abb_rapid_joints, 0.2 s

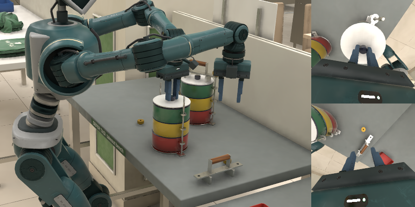R joints 113 41 -106 70 -73 96 -44, 552 -301 1072, 0 0 -100, 94 -33 0, 45. L joints 110 -7 -100 77 -67 83 21, 401 -122 1015, 0 0 -100, -87 -50 0, 22. Torso joints 377. Base. Camera 101 -1680 1584, 14 92 -35, 99 -14 3
T_ROB_R: MoveAbsJ [113.4,41.2,-106.1,69.8,-73.5,95.8,-43.6], vmax, fine, tool0;
T_ROB_R: g_MoveTo 45.5;
T_ROB_L: MoveAbsJ [110.3,-7.2,-100.3,77.4,-67.2,82.5,21.1], vmax, fine, tool0;
T_ROB_L: g_MoveTo 22.4;
Set_torso [376.8];
Set_base [0.0,0.0,0.0];

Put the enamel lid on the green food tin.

T_ROB_L: MoveAbsJ [110.0,-7.2,-100.5,77.5,-67.5,82.1,21.2], vmax, fine, tool0;
T_ROB_L: g_MoveTo 0.2;
Set_base [0.1,-0.2,0.0];
